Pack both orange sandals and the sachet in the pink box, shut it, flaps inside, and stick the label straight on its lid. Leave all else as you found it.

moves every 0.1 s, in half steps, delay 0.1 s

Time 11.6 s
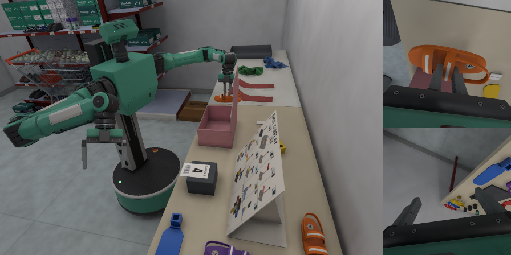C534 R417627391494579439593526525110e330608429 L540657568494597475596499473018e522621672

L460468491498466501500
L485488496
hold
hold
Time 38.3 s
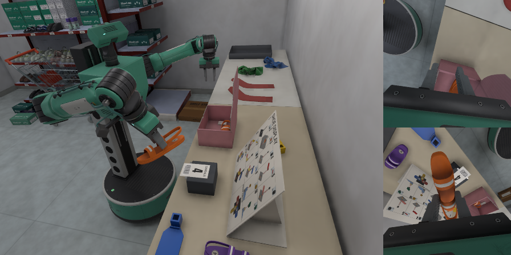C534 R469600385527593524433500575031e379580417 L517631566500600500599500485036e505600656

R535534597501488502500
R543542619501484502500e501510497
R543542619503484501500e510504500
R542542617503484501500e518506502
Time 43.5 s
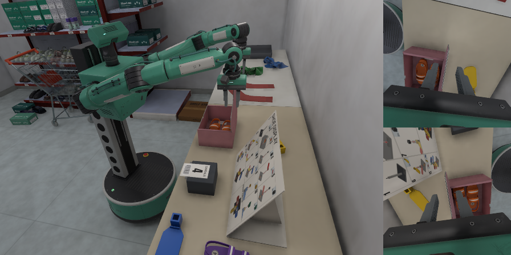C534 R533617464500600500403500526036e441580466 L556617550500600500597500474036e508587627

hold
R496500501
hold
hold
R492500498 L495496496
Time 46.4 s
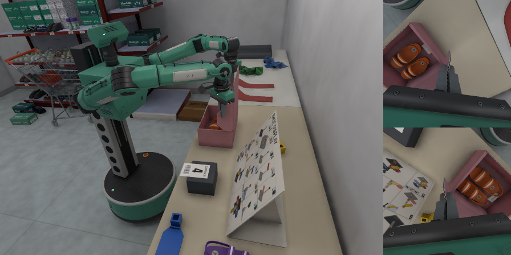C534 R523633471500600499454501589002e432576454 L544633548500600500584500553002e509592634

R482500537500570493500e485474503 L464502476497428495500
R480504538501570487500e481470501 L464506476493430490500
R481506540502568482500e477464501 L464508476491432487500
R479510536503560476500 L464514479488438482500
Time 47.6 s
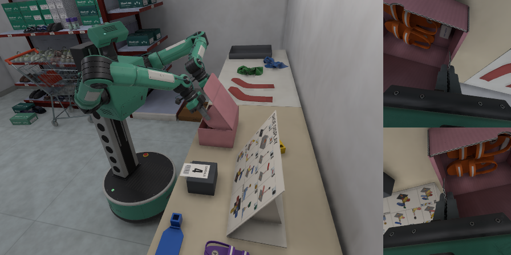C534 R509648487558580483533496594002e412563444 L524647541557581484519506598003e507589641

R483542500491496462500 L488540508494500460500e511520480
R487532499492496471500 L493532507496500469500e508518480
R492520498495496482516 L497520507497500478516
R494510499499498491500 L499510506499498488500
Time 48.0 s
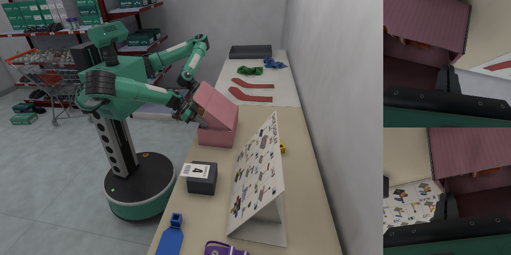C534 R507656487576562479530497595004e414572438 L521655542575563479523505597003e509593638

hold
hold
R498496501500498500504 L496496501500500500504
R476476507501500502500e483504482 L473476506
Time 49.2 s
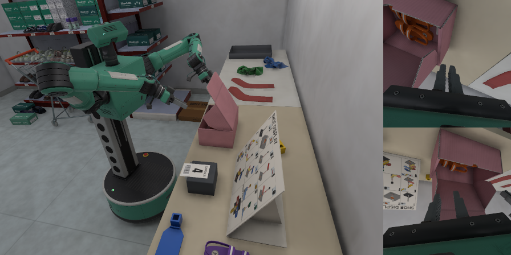C534 R482629495579562504479520596025e383561429 L527646556546579459530530591007e497597670

R537414554472444502503e505468528 L601508484482514534493e514524485
R552418559472444502500e537488523 L596510478482514537500e527526465
R563430556472444502504 L592518464482516537500e538536442
R572444552474444501500 L571528441480516538500e547542419
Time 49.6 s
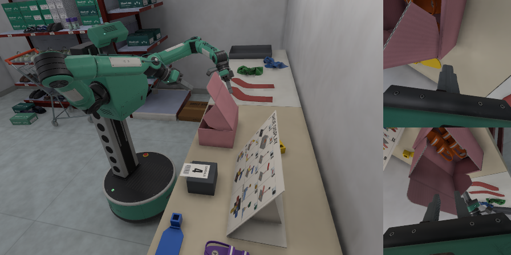C534 R491611507571567523442537573033e382555434 L549648551518581445528549582000e499602668

R580456549475444503506 L548540421480516538500e548552404
R583464547473444504500 L526546407482516537500e543558393
R584468544474446501500e567526520 L512546404482514534500e537558387
R556480532483462500500e578534532 L505530436489508522500
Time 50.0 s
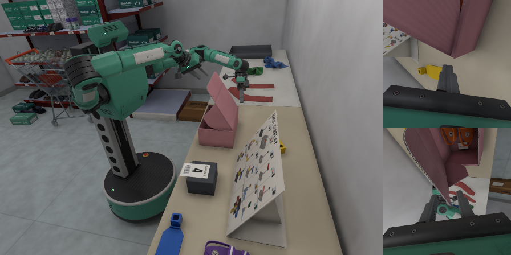C534 R509602517556575536418545535038e402560438 L559657534488574434521567571000e509613649

R520488515 L499508474
hold
L493496500499500498500
R496498498499500498500
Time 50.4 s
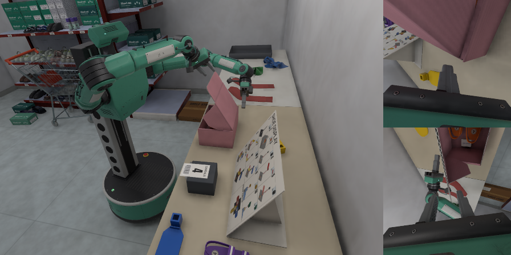C534 R514600521552577538414547523038e412564443 L559660528482571432518571568000e511617640

hold
hold
hold
hold
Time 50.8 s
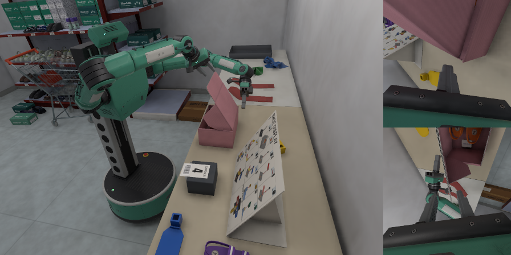C534 R515600520552577538415547522038e412564443 L559660528482570431518571568000e511618640

R497498499
R499498498
hold
hold
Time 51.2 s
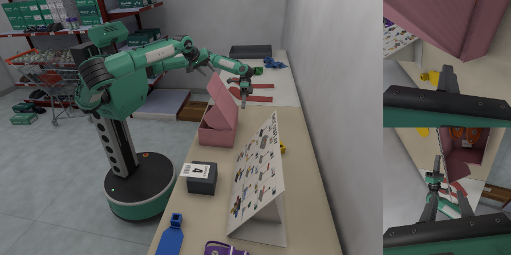C534 R515600520552577538415547522038e412564443 L559660528482570431518571568000e511618640

hold
R515538519498504494492 L479530466500502500500
R532574536498506489500 L464558437502506499500
R533568533e537510526 L468548449
R521536517 L481514486
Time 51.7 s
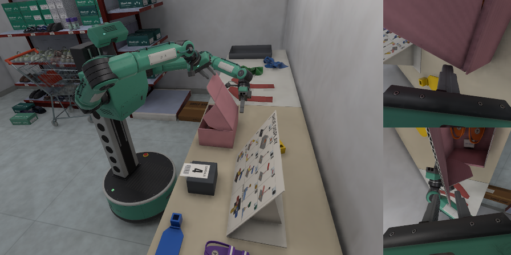C534 R518608524556575536417550524030e416565445 L555666521480571432520571568000e512621635

R507514510 L486496505
R502508506499500498470 L491494504
L494498499
hold
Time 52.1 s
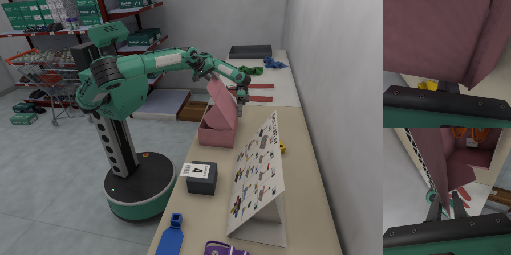C534 R522614527557574535418551524010e419566448 L553669520480571432520570568000e512622635

hold
R497500499501500497500
R494502499497500485500
R493504500492500471500
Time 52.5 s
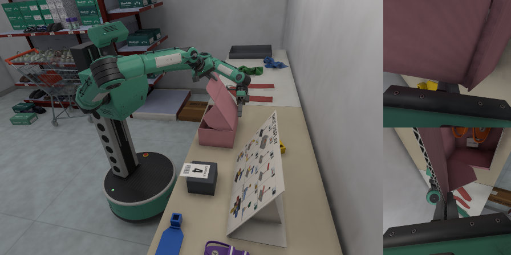C534 R522614527557574535418552524002e419565448 L553669520480571432520570568000e512622635

R491504501491500465500e472452519
R491504504490500464500e472438536
R491506504489500466500e486466522
R489510502488500465500e510532476
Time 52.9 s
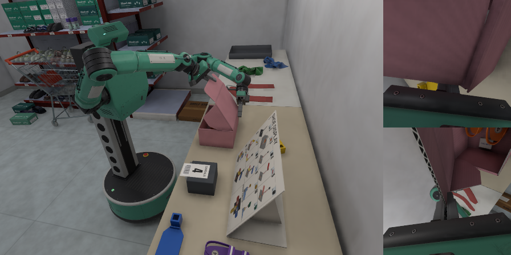C534 R521615527573561531432571520002e413556451 L553669520480571432520570568000e512622635

R494512499487500460500e530594438
R498512497488500457500e538628428 L496498498
R501514494486500451500e540638438
R502518496483500444500
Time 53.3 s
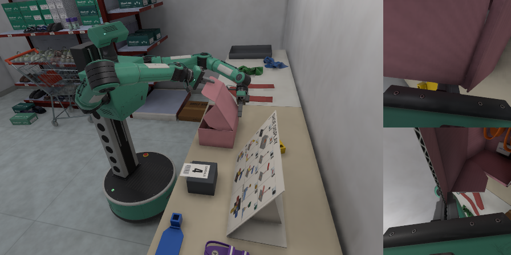C534 R519618527587542527454588513002e416570442 L553669520480571432520570568000e512622635

R505522497481502438500
R508524497480502436500
R511526495480502436500e528628495
R513526494481504438500e523614501
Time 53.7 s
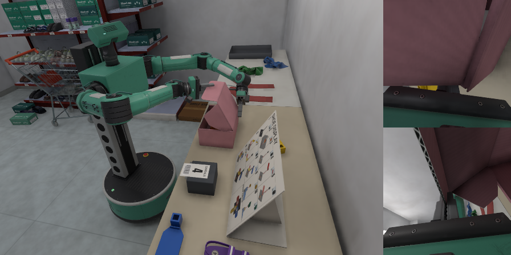C534 R520622528597503525497600501002e424599434 L553669520480571432520570568000e512622635

R509528496487504460514
R507530495497504495500
R507538495506504527528
R507536495512502545500e498462501
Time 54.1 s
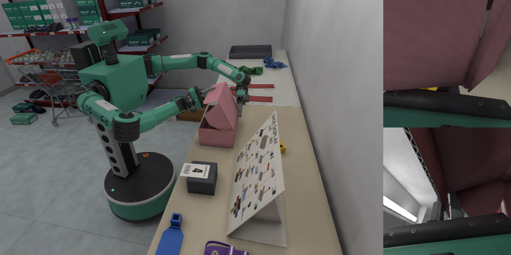C534 R522627527594477526526596493017e427616434 L553668520480571432520570568000e512621635

R503534498514502556511e498440504
R497534499515502557500e496432505
R485532503515500557507e494426509
R471536508515500557500e491426508
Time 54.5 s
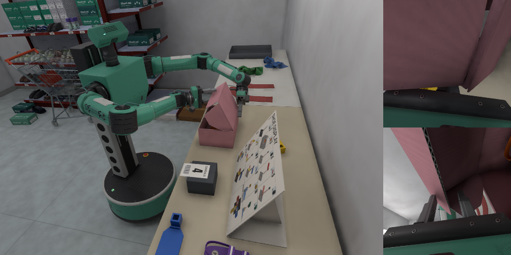C534 R522634527597508524491600503043e426606435 L553669520480571432520570568000e512622635

R462540512516500555500e492432513
R456548513513500551500e494444512
R456552513512500550500e496454512
R464548510512500545500e499456516
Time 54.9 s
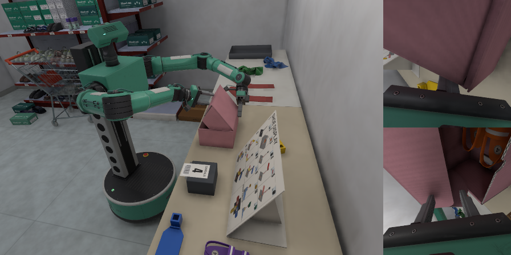C534 R514643529587541527454588514050e424592436 L552669520480571432520570568000e512622635

R470552509510500536500
R476562507507500524500
R480570506502500513500
R483568504
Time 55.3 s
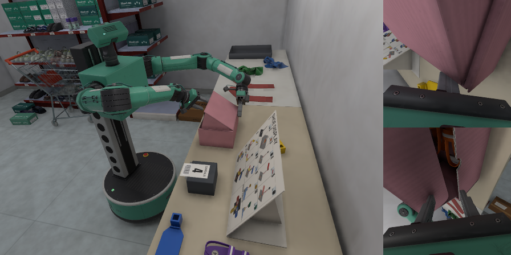C534 R507653531575559531434573520050e424589438 L553669520480571432520570568000e512622635

R476544507
R461510510e498506494
R443484491 L499474498
R427472451497502499500 L506432498e503470491
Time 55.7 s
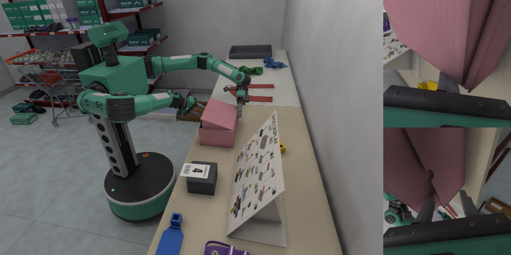C534 R501662533573561531433571520050e426595437 L553669520480571432520570568000e512622635

R428472409494506495500 L501402494e502454489
R447476384489510488500 L483398490504500499500e499448491
R463480372487514485500 L456416489512500497500e497442495
R471482369486516483500 L428442491523500494500e493438497
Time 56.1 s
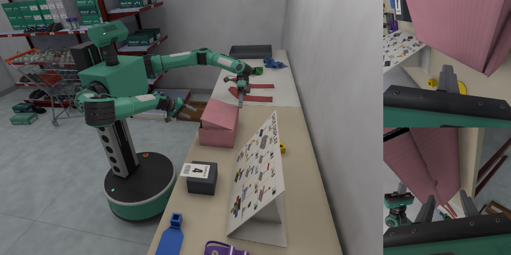C534 R488657516577558525437575519050e408592424 L552652519480572433520570569000e512613635

R469482371484516484500 L409460492526500492500e493434493
R469484371484516484500 L401470490527500494500e491436487
R469486371486516483497 L399470491527500494500e490436478
R469492371486516483500 L398472490527500494500e488436469
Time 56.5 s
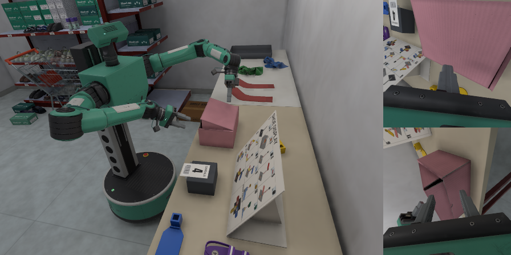C534 R482653489586550510449584518050e382596413 L535642517485583447523555580000e510598634

R469500371484516484500 L422478493520502494500
R471506372484516484500 L463488499511502498500
R472512374484516484487 L492498503503500501500
R471516372484516484500
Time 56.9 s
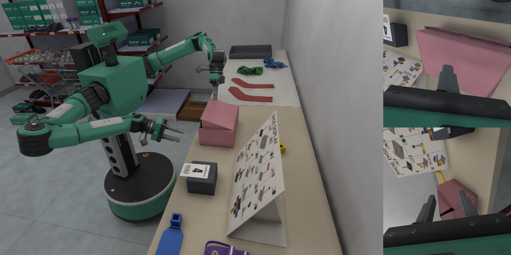C534 R475653461592540495461591513047e355605408 L519638515489591460526542587000e508588630

R469516373486516483493
R467514375486514483500
R473510404489512488500
R487504456
